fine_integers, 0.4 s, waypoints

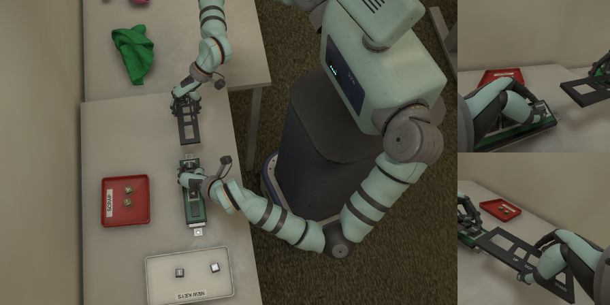R 492 -146 81, 9 37 -92, 97 -25 0, 33, tips 12 9 104, 13 71 105, 5 38 53. L 543 0 49, -18 -72 -67, -97 24 0, 7, tips 13 -24 104, 14 -51 106, 6 -37 52. Camera 627 492 1239, -15 -38 -91, -92 39 0
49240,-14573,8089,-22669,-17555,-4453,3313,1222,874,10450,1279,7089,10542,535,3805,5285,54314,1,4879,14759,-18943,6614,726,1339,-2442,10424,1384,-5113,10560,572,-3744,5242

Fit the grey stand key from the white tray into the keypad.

49255,-14564,8080,-22680,-17564,-4440,1788,1432,3558,9959,1508,4432,10109,534,3756,5351,54308,2,4854,14758,-18944,6612,1202,1326,-2107,10432,1370,-5521,10574,569,-3746,5232
